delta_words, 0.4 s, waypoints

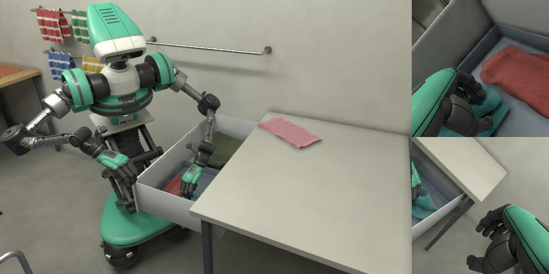R -316 694 912, 17 99 -4, 95 -17 -25, 43, tips 15 18 125, 21 76 126, 4 75 125, -13 76 122, -27 78 109. L -106 925 1113, 0 100 1, 71 -1 70, 35, tips 15 -22 125, 21 -72 126, 4 -72 125, -13 -73 122, -27 -75 109. Base. Camera 976, -2 50 87, 100 4 0

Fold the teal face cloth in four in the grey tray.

R right 0 open 1t500500500i500500500m500500500r500500500l500499500 L right 0 tipaway 0 close 11t501496499i500505499m500504500r500504500l499505500 B500500500
